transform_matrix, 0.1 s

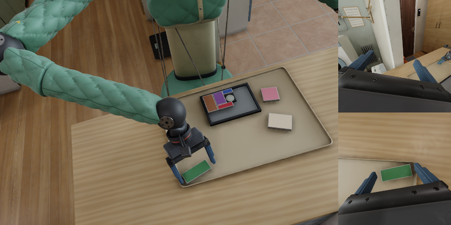R 817 -44 35, 45 22 -86, 44 -90 0, 103. L 573 487 368, 97 -25 -7, -26 -90 -36, 110. Camera 1116 -11 831, -54 -11 -84, 6 98 -17
right matrix: 0.777 0.438 0.453 0.817 0.381 -0.899 0.216 -0.044 0.502 0.005 -0.865 0.035; gripper: 0.103
left matrix: -0.024 -0.258 0.966 0.573 -0.365 -0.897 -0.249 0.487 0.931 -0.358 -0.072 0.368; gripper: 0.110

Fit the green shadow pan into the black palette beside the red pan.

right matrix: 0.775 0.441 0.453 0.817 0.382 -0.897 0.221 -0.045 0.504 0.001 -0.864 0.029
left matrix: -0.026 -0.258 0.966 0.574 -0.366 -0.897 -0.249 0.487 0.930 -0.360 -0.071 0.367
